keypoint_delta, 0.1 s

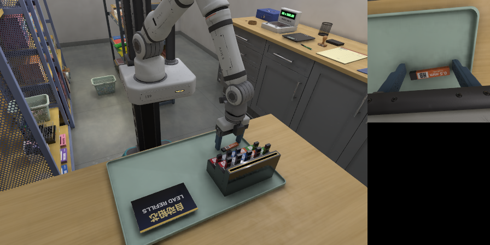R 184 580 631, -1 100 3, 90 0 43, 85. Base. Camera 1460, 1 61 79, 100 -2 0

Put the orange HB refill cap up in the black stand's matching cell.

R500495500496500498504500502
